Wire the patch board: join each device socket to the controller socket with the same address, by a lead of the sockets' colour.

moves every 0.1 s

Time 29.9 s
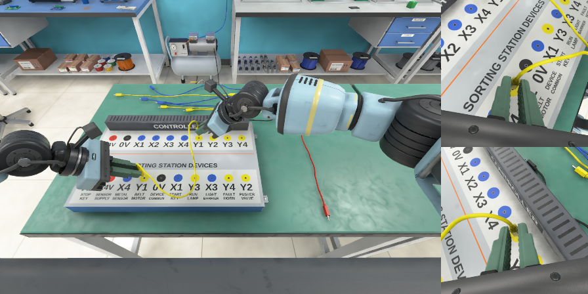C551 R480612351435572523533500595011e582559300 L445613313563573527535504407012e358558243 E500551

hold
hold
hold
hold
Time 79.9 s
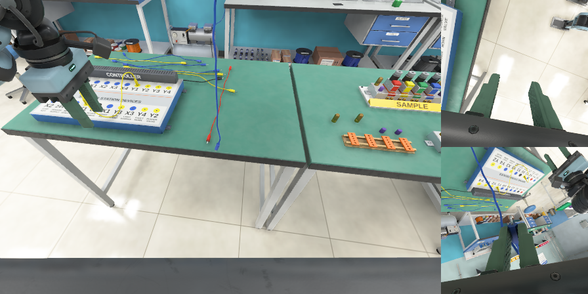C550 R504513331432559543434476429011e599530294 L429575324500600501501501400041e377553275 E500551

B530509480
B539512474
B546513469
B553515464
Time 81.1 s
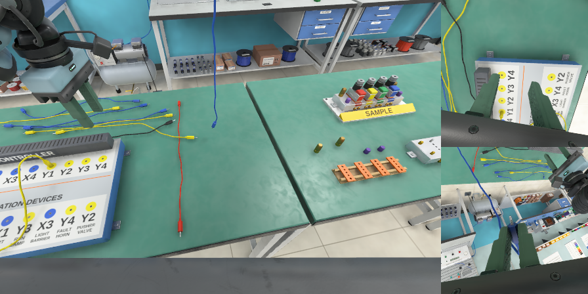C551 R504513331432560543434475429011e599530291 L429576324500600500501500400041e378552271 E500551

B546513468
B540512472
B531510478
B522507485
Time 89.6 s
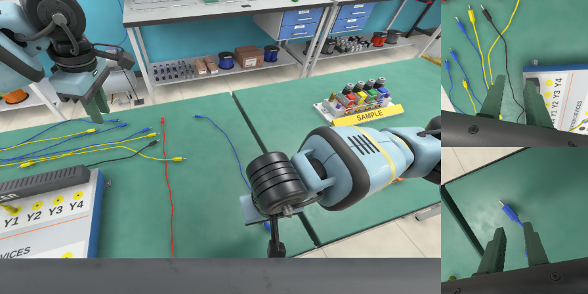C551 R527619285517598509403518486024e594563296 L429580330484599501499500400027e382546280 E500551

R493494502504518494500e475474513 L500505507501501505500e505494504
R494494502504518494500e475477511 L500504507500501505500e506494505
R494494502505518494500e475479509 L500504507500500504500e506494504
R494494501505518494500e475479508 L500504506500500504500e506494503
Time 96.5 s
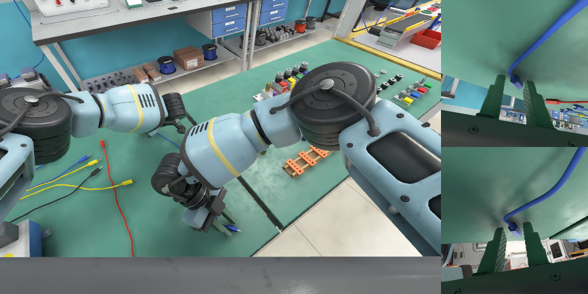C551 R506631282560575472542500591024e538547299 L426632368431568524467500405027e424558300 E500551

Re502503501
hold
hold
hold
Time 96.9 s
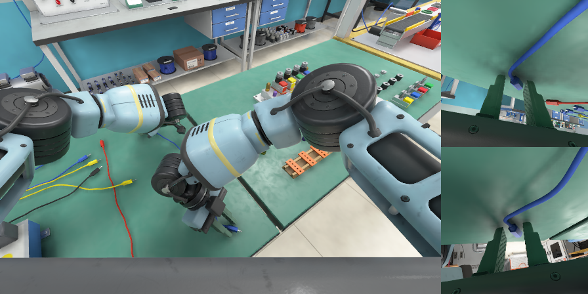C551 R506631282560575473542500591024e539548300 L426631368431568524467500405027e424558300 E500551

R500500500500500500476 L500500500500500500474
hold
hold
hold
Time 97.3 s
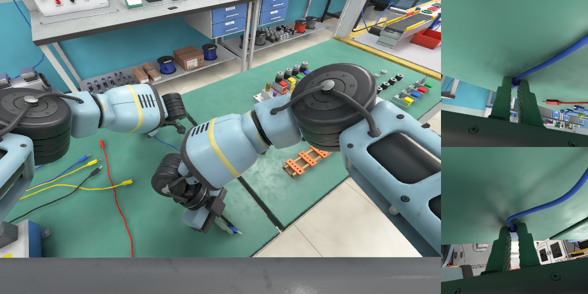C551 R506631282560575473542500591011e539548300 L426631368431568524467500406010e423558300 E500551

hold
hold
R498494501 L502494500
R496486502501500502500 L504486501500499498500
R494475503503501505500 L506474500500498494500
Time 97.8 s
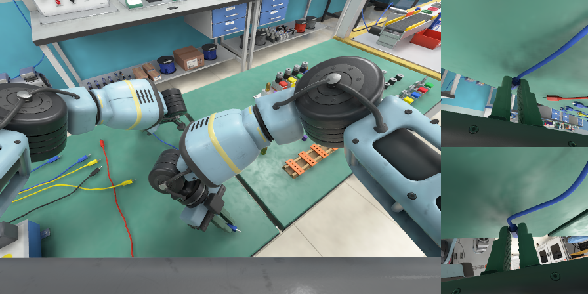C551 R505626282558577473542500591011e539546300 L427627368433570523468501405010e423556300 E500551

R493466504505502509500 L506465499500496490500
R492459506507502512500 L506458498500495486500
R492455507509502513500 L505455497500494483500
R491455507509502514500 L505455496500494483500
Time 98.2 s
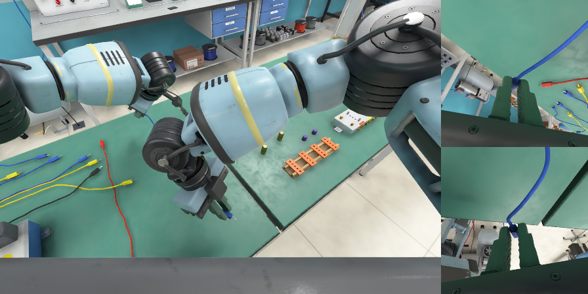C551 R502608285542589482545497589011e548531300 L430609367447583519476507403010e414544298 E500551

R492458508509502515500 L504457495500494483500
R492464512509503515500 L503463493500494482500
R492470516509503514500 L501470489499494482500
R492476519509502514500 L499476486499494483500
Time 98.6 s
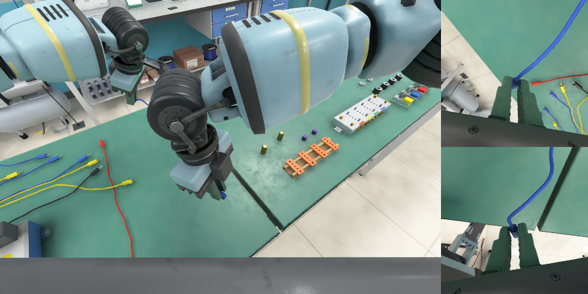C551 R498593291520598493549496587011e560519298 L431593364470594515488512401010e403537294 E500551

R492479520509502515500e524486495 L498479484500493483500
R492481521509502515500e523489495 L498482483500493482500
R492482522510502515500e523493496 L498483483500494482500
R492485523509503515500e522496496 L497486482500494482500e470505481
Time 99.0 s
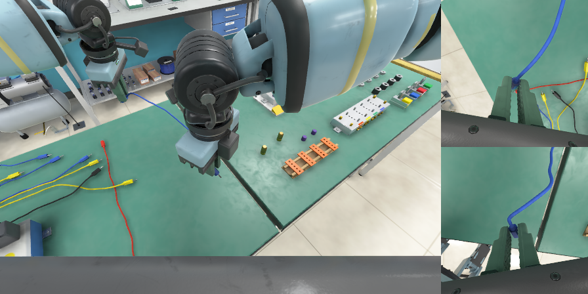C551 R494586301498600507552495585011e570516297 L430586357494599514501514401010e391535287 E500551

R492486524509503515500 L497487481500494483500
R492485525509502514500 L497486481500494483500
R493484525510502514500 L497484481500494482500
R493486524510502515500 L496487480499494482500
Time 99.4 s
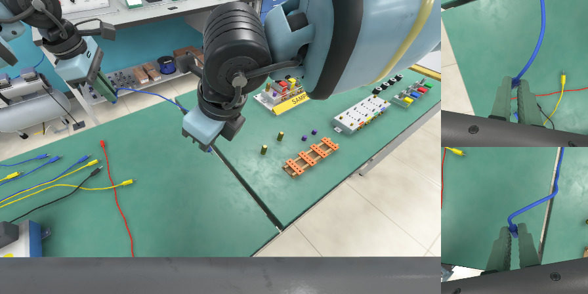C551 R491580310479596519556496583011e579515295 L429580349515598515512513402010e378537277 E500551

R493486524509502515500 L496487480500494482500
R493486525509502515500 L497487480500494482500
R493486525509503515500 L496487481500494483500
R493485524510503515500e514505498 L496486481500494483500
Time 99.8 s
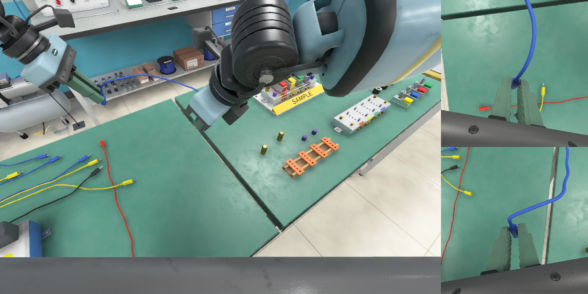C551 R488573322457584534560498580011e587518294 L427573339541589518526508404010e368541265 E500551

R493485525510502515500e513505498 L496486481500495482500
R493486523509502514500 L496486482500495483500
R495487521508502513500 L496487483500495485500
R496489515506501509500 L497490488500496489500
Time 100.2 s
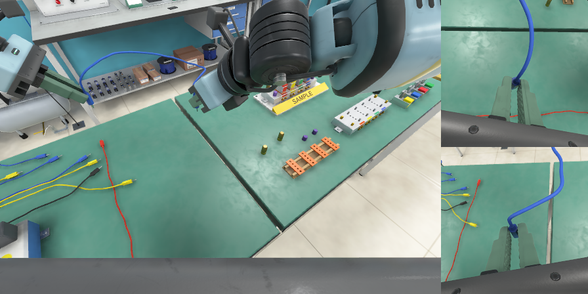C551 R485566331443569545562501578011e592521293 L425567331560577523535501406010e361543252 E500551

R498494510503501506500 L498495493499498493500
R499497505502501503500 L499498497
L500500499500500499500
L500500500
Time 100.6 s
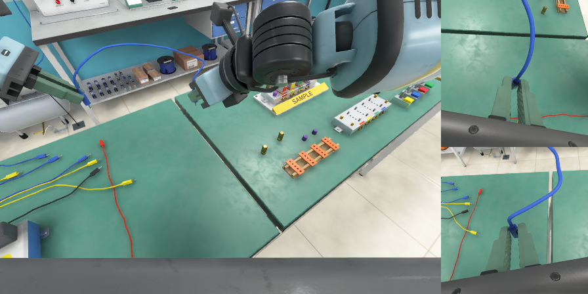C551 R484565333441565547563501578011e593522293 L425566330563574523536499407010e360544249 E500551

hold
hold
hold
hold
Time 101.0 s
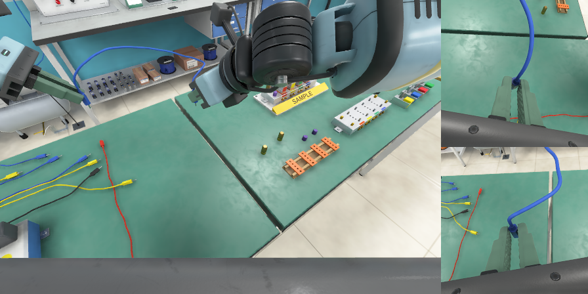C551 R484565332441565547563501578011e593522293 L425566330563574523536499407010e360544249 E500551

B499502502
B496505505
B494509508
R498500499 B492512511
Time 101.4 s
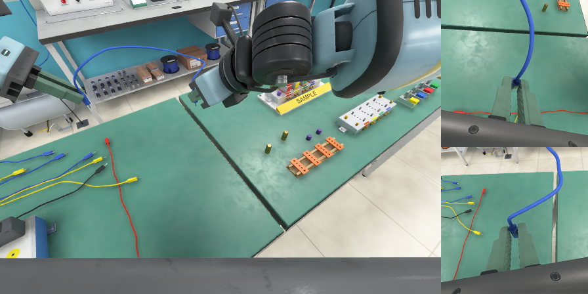C551 R484565332441565547563501578011e594522293 L425566330563574523536499407010e360544250 E500551

B489516515
B486519518
B484522521
B483524523
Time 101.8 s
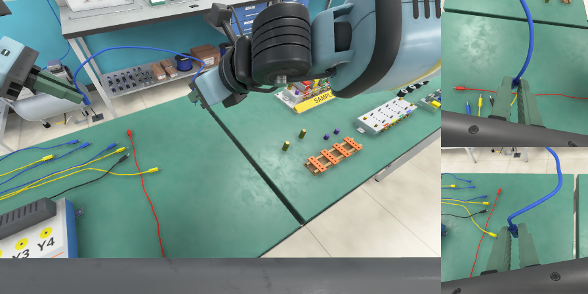C551 R484565333441565547563501578011e595522294 L425566330563574523536499407010e361544251 E500551

B481527526
B479529528
B477531530
B476533533
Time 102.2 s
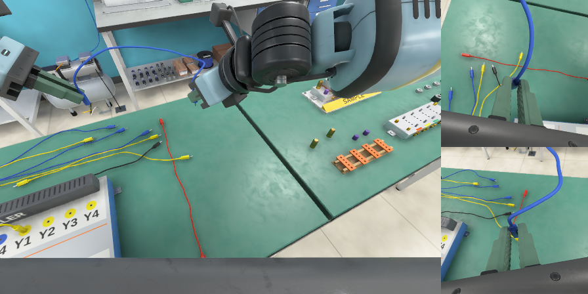C551 R484565333441565547563501578011e596522294 L425566330563574523536499407010e362544252 E500551

B475534534
B474536535
B473537536
B473538536
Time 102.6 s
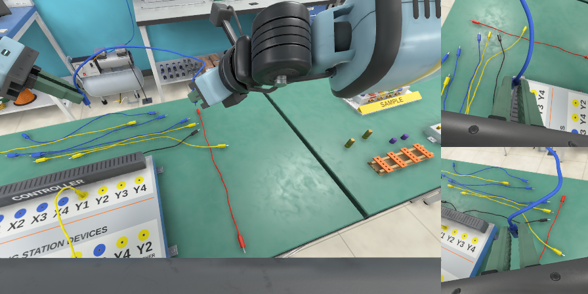C551 R484565333441565547563501578011e596522294 L425566330563574523536499407010e362544252 E500551

B472538537
B472538537
B473537536
B473537535
